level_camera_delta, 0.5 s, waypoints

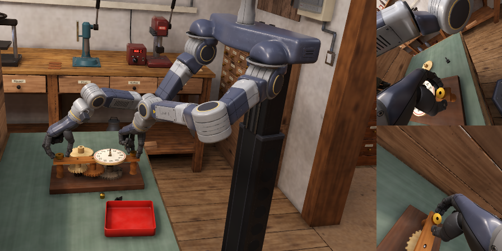R -387 655 1255, 0 100 0, -97 0 -22, 33, tips 15 23 124, 24 70 126, 7 71 126, -10 40 63, -22 39 56. L -136 656 1317, 1 100 -1, 63 -1 -78, 32, tips 15 -23 124, 24 -70 125, 7 -71 125, -10 -40 65, -21 -39 59. Base. Camera 777, 3 38 93, 100 -9 0

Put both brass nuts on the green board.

R500500499501572501489t500504501i500492500m500493500r500500503l500500503 L499499500501572500491t500496500i500504500m500505500r500500501l500500501 B500500500
